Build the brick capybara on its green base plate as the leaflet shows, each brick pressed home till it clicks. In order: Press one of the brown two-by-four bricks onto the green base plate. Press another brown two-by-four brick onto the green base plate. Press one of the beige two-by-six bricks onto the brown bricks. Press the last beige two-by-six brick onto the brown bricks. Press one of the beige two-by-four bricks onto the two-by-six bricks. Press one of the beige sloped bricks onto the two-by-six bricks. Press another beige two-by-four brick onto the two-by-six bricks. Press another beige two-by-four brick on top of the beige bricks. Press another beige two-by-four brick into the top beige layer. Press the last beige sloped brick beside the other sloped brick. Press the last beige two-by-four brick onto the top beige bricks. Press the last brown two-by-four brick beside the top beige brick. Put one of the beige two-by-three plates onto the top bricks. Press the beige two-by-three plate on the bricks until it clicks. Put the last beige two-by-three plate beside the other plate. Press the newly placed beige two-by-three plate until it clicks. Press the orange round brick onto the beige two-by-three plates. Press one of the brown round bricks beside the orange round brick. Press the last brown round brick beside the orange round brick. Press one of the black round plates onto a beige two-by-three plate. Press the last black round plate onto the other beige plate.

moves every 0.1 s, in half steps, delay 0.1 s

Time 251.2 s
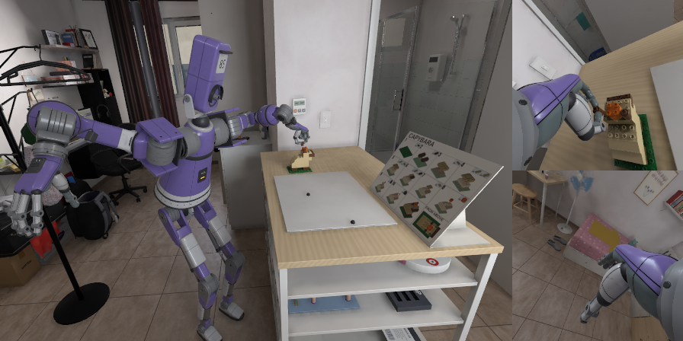C522 R381572379500600500492500400096t515488623i521606624m504606625r487607622e339533465 L562603594504600503413505450003t518467606i518441608m507456563r490458556e483571630

L501516507
L500522503
L500520497
L500514494
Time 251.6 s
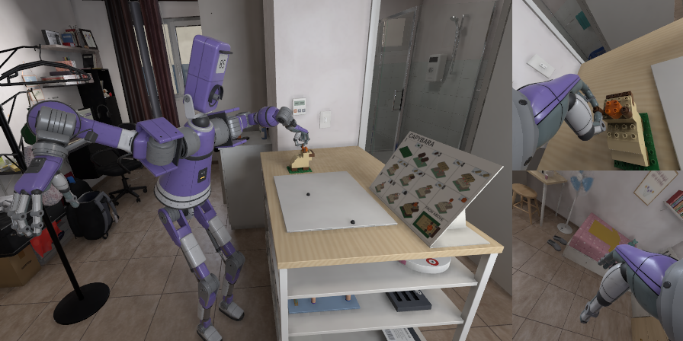C522 R381572380500600500492500400096t515488623i521606624m504606625r487607622e339533465 L563607595504600503413505450003t518467606i518441608m507456563r490458556e482571630

L502510496
L501506499t500492497i502511494m500499500r500499500
L500506500
L500506500
